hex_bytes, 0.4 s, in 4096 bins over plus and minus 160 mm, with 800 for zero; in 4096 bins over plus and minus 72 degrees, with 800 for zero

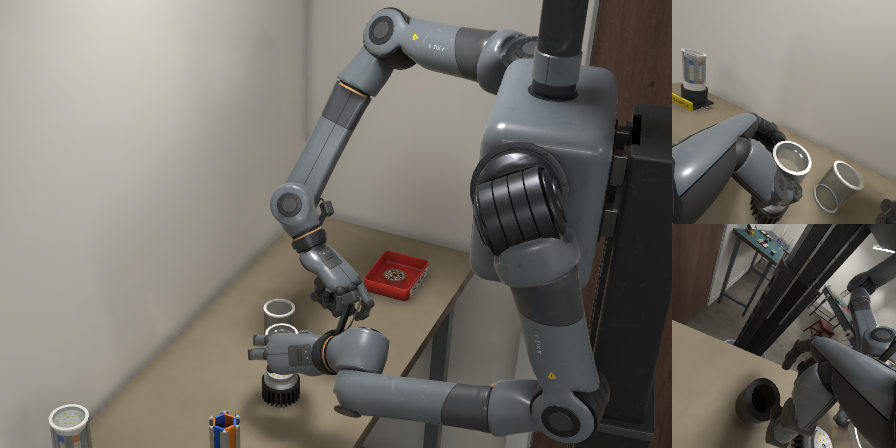R 35 1086 1559, 1 100 -2, 74 -2 -67, 34, tips 17 12 111, 27 81 112, 6 44 75, -13 40 66. L -65 1080 1455, -15 56 81, 98 0 18, 49, tips 17 -13 124, 26 -79 124, 6 -78 125, -14 -42 57. Camera 1198, 1 50 87, 100 -3 0

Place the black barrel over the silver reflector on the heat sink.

8278049077FF809721A56800800800800800800800800800800800800800800800800800800A4D800800800800800800800800800800800800
